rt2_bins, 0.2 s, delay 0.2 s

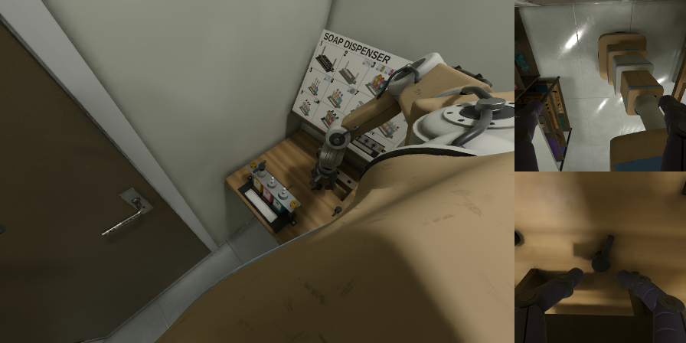R 212 -529 902, 0 -21 -98, 100 -1 0, 37, tips 0 -27 146, 0 26 147. L 332 230 1364, -18 0 -98, 0 -100 0, 126, tips 0 75 146, 0 -74 147. Base. Head -40 55. Camera 70 -48 1586, 44 -37 -82, -64 -77 0

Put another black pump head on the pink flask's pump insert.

0 129 127 119 128 128 128 180 128 128 128 128 128 128 128 128 128 128 128 128 0 128 128 128 128 128 128 128 128 128 128 128
